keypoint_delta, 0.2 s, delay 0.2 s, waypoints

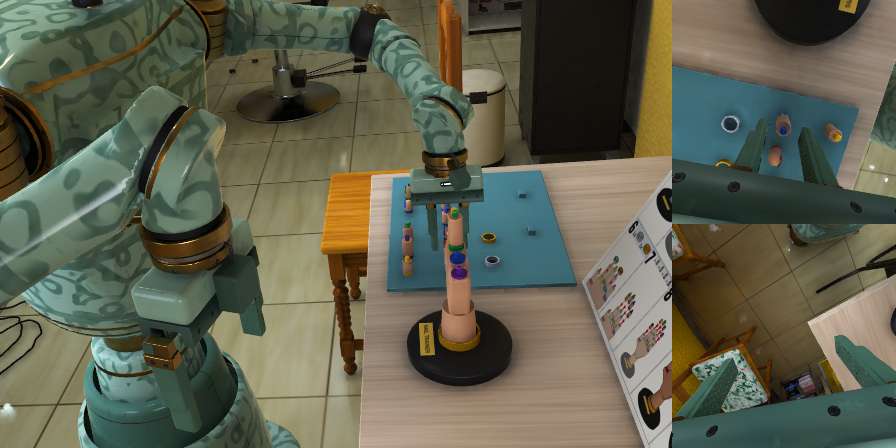R -145 419 464, 0 100 0, 36 0 93, 110. L 114 646 966, 0 99 -17, -100 2 9, 35. Base. Camera 1463, -6 52 85, 99 11 0

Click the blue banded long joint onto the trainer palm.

R500500500 L500523498496501504505501504 B500500500
